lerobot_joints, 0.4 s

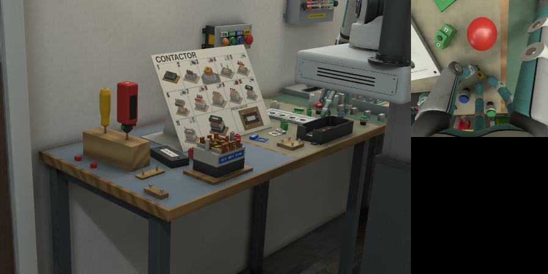R joints 53 59 88 6 32 93, 414 -451 23, 5 3 -100, -88 -47 -6, 31, tips 0 -20 147, 113 -37 129, 15 20 147, -15 20 146, -113 -36 129. Torso joints 784. Base. Camera -592 1346 548, 64 -70 -30, -73 -68 4
{"j1.pos": 53.4, "j2.pos": 59.5, "j3.pos": 88.4, "j4.pos": 6.3, "j5.pos": 32.2, "j6.pos": 93.5, "grip.pos": 20, "thumb_x.pos": 0.0, "thumb_y.pos": -20.2, "thumb_z.pos": 146.8, "index_x.pos": 113.1, "index_y.pos": -37.0, "index_z.pos": 128.8, "middle_x.pos": 15.1, "middle_y.pos": 20.2, "middle_z.pos": 147.1, "ring_x.pos": -14.6, "ring_y.pos": 20.1, "ring_z.pos": 146.4, "little_x.pos": -112.5, "little_y.pos": -36.4, "little_z.pos": 129.2, "t1.pos": 783.6, "forward.pos": 0.0, "left.pos": 0.0, "turn_left.pos": 0.0}

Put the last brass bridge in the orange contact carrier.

{"j1.pos": 53.4, "j2.pos": 60.6, "j3.pos": 87.8, "j4.pos": 6.4, "j5.pos": 31.6, "j6.pos": 93.4, "grip.pos": 19, "thumb_x.pos": 0.0, "thumb_y.pos": -20.8, "thumb_z.pos": 146.9, "index_x.pos": 112.8, "index_y.pos": -36.4, "index_z.pos": 129.1, "middle_x.pos": 15.1, "middle_y.pos": 20.5, "middle_z.pos": 147.0, "ring_x.pos": -15.0, "ring_y.pos": 20.6, "ring_z.pos": 146.5, "little_x.pos": -112.3, "little_y.pos": -36.3, "little_z.pos": 129.5, "t1.pos": 783.7, "forward.pos": 0.0, "left.pos": 0.1, "turn_left.pos": 0.0}
